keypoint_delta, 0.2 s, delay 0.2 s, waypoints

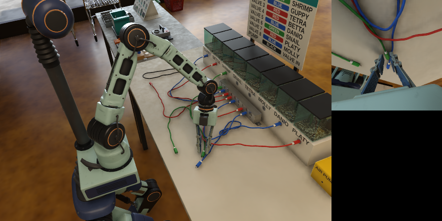R 72 895 814, -10 94 -33, 96 1 -28, 21. Base. Camera 929, -7 63 77, 99 10 0

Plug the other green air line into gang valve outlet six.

R499511500507500498498499501 B500500500
